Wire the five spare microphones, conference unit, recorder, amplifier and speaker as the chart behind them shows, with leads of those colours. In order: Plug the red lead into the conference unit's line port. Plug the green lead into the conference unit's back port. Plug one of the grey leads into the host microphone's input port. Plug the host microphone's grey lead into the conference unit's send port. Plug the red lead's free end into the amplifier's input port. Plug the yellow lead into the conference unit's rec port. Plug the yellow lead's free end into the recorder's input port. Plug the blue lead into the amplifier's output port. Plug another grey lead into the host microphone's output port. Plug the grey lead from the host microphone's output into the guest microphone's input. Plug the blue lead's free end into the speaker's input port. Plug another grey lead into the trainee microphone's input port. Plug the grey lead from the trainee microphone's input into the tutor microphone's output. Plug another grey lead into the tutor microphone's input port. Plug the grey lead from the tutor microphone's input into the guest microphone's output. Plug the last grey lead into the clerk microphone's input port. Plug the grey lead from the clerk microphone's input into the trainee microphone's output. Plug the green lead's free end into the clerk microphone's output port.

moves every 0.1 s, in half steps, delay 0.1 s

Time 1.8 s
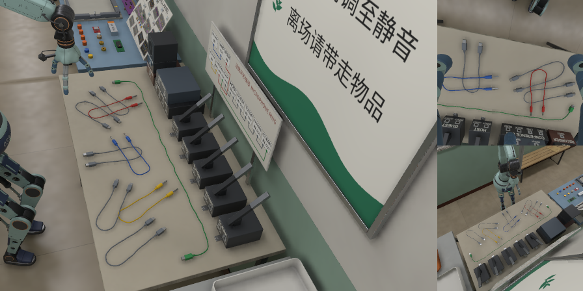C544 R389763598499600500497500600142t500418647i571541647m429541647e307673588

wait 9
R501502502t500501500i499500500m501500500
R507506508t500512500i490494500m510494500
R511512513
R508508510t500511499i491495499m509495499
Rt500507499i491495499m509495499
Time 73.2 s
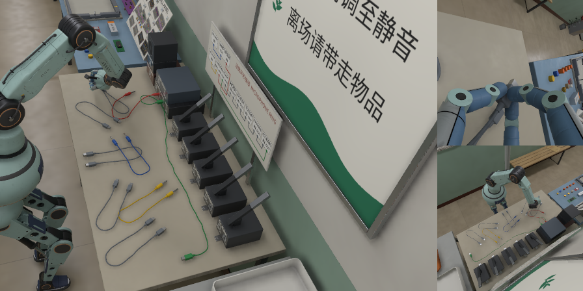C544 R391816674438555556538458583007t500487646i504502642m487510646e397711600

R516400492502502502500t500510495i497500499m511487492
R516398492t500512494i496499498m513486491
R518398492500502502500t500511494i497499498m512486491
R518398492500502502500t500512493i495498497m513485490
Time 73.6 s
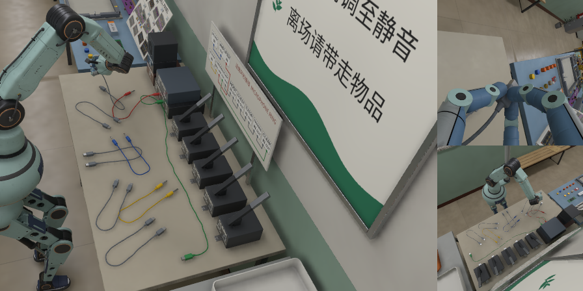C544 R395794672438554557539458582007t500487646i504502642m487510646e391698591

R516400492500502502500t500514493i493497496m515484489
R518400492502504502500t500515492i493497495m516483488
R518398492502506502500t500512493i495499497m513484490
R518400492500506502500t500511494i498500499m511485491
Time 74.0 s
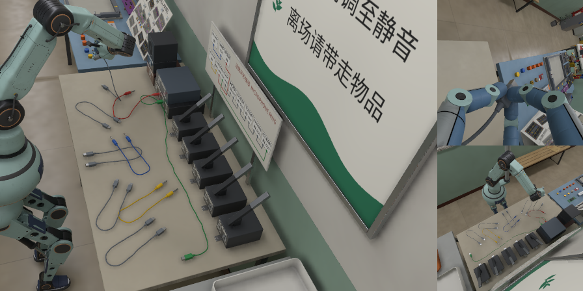C544 R399772670440553560543458580006t500487646i503502642m486509646e384690583

R518398494500506502500t500510495i499501500m511486492
R516400492502506502500t499512494i499500499m512486491
R516400492502508502500i499500500
R518398492502510502500
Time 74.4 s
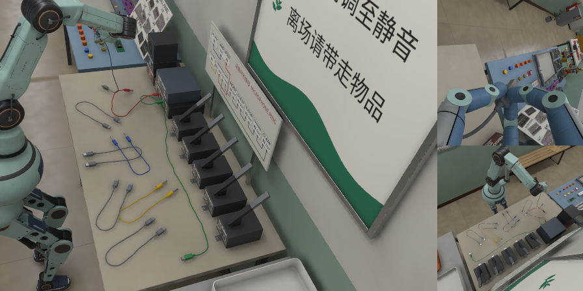C544 R403750669443552563547458578007t500487646i504502642m486509646e378684576

R518398492502512502500i500500501m511486492
R516400492502514502500t499511494
R514398492502516502500
R508398494502518502500
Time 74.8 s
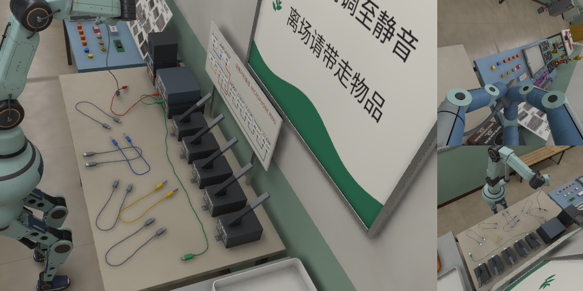C544 R407727667449551569556458572007t500486646i504503643m486509646e372680569

R496400498502518500500t499512494
R480442498502520500500t499512494i499499499m512485491
R464504496502522502500t499512494m511486491
R472556486502524502500t499512494i500500499
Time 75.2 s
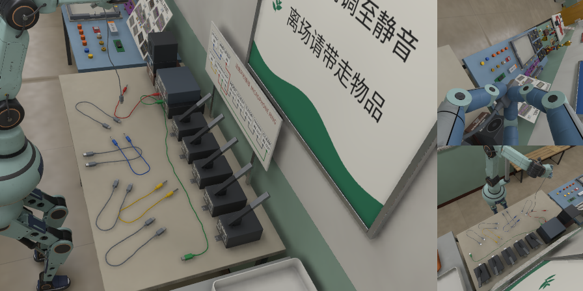C544 R405714667459551576565458564007t500486646i504503643m486509646e366677564

R494582470500526502500t499513494i499499500m512485491
R514588458500528500500t499514493i497498499m514484490
R522590456500530500500t499515492i495497497m515483488
R524592454500532500500t499516491i495496496m516482487
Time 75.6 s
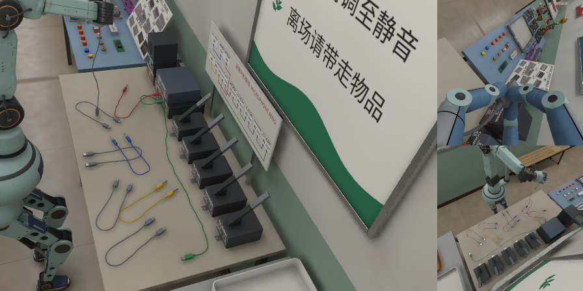C544 R405734659477549584578458546007t500487646i504502643m486509646e355674555

R524590456500534500500t499516491
R526590456500536500500t499515492m515483488
R530586458500536500500
R538586460500538500500t499515492i496497498
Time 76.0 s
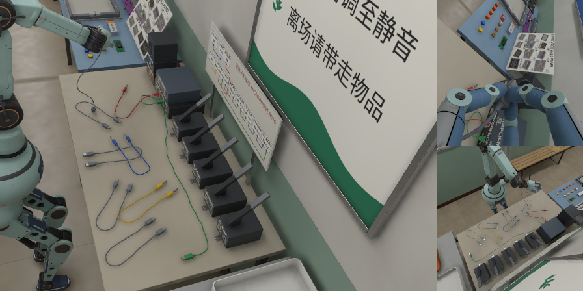C544 R410751651496548587587458527006t500487646i504502642m486509646e353674554

R544584462500540500500
R548578464500540500500
R554576466500540500500
R558578468500542500500
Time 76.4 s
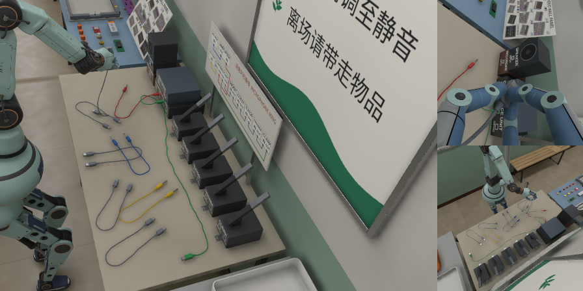C544 R422771641525548584591458497006t500487646i503502642m486509646e360675558

R560576468502542500500t499515492i497498498
R560572470502542500500
R560574470502544500500t499515492i498498498m515482488
R560572470502542498500t499515492
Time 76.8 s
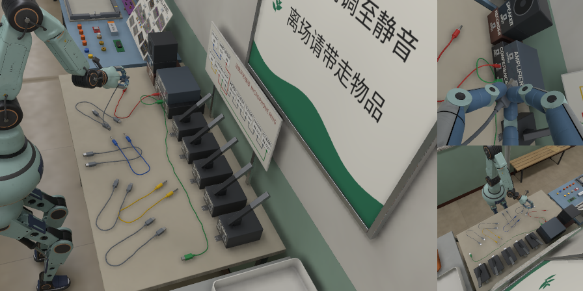C544 R436788634549548573586459469006t500487646i503502642m486509646e373680566

R560574470500540498500t499515491
R562574472500540498500t499515492
R562574472502540498500t499515492i498498499
R562572472502538498500t499515492
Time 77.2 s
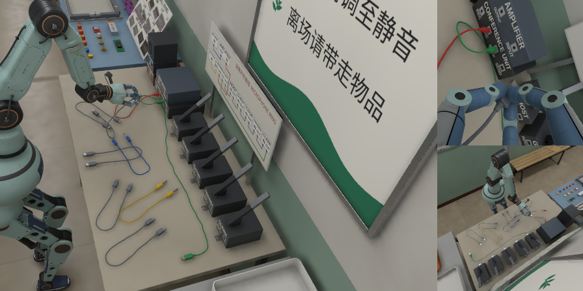C544 R450805626569547555573458445007t500486646i504502642m486508646e389691577

R562572472502536498500t499516492i499498499
R566572474502534498500t499516492
R568572478502534498500t498516492
R568564488502528498500t498516491
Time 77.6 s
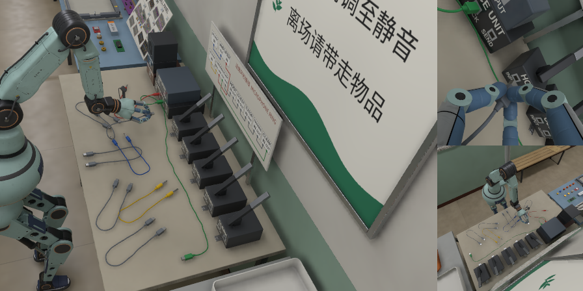C544 R463821619581547536556458429007t500487646i504502642m486508646e402705586

R568558498502520498500t498516491i499499499
R558542506502512498500t498516491
R540524510t498516491
R522508510t498516491i500499500
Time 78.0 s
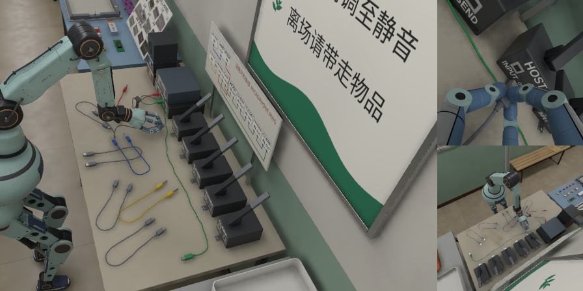C544 R475830618584546528549458423007t500487646i504502642m486509646e409716590

R508502506t499511494i504501502m511487492
Rt499511494
Rt499511494
Rt499510495i496499498m510490494
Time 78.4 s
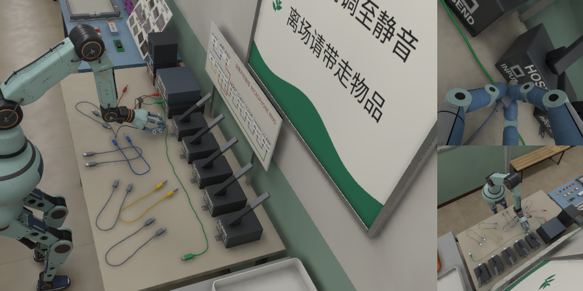C544 R476831619584546528549458423009t500486646i507503644m486509646e410717590

Rt499508496i497500498m508491495
R502498502498500502500
R508498506496496506500t499509496i501501501m508489495
R514496510494494510500t499510495i499500500m510488493
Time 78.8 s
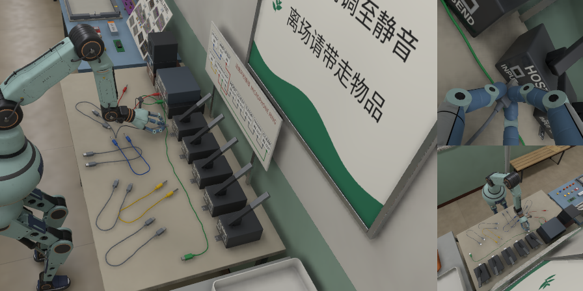C544 R477831619583548529550458424008t500486646i505503642m486509646e409716589

R516496510492492512500t499509496m509490495
R514496508492494512500t499508497i499500500m508491495
R514498506i502501501m507490495
R514502504t499509496i501500500m509489494
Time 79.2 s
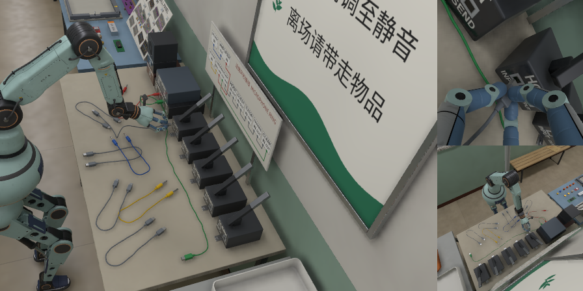C544 R480830621578555529556459428008t500487647i505503643m486510646e408713587

R514506500500498500500t499508496i499500500m508490495
R514506500i499499499
R514502504
R512498506
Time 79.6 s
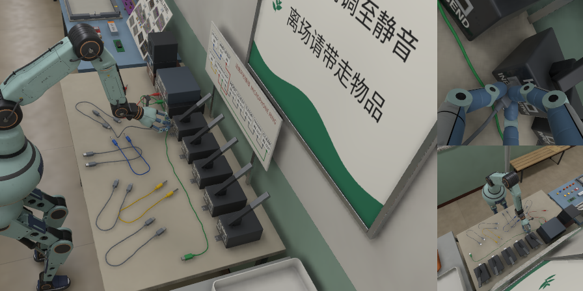C544 R483831622578555530557459429008t500487646i505503642m486509646e410714587

Rt499509495i498499498m510490493
R506498504t499511494i496498497m512489492
Rt499512494i495497497m514488491
Rt499513493m514486490
